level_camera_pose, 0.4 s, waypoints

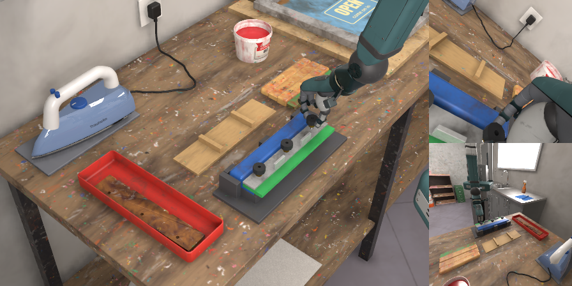R 218 867 1032, 0 100 0, -57 0 82, 11, tips 15 29 124, 16 65 125, 7 45 63. Base. Camera 955, -1 67 74, 100 1 0
R555717508500600500443500582011t500500500i500500500m500500500 B500500500

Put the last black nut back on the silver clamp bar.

R554717508500600500443500582000t502510497i501490497
